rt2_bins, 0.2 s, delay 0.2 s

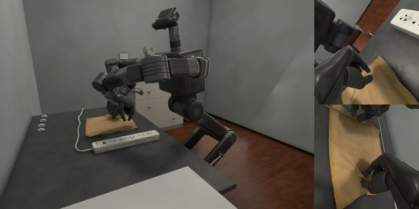R 419 -73 765, 23 -21 -95, 70 71 1, 0, tips 15 36 124, 16 58 125, 6 44 74, -10 40 65, -22 39 58. L 398 88 798, -4 -16 -99, 98 -18 -1, 0, tips 15 -36 124, 16 -57 125, 6 -44 74, -10 -40 66, -22 -39 60. Camera 676 952 1118, -45 -85 -26, -89 46 0

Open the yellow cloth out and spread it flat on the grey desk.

0 128 128 128 128 128 128 251 128 128 128 128 128 128 128 128 128 128 128 128 128 128 128 128 128 128 127 129 128 255 128 128 128 128 128 128 128 128 128 128 128 128 128 128 128
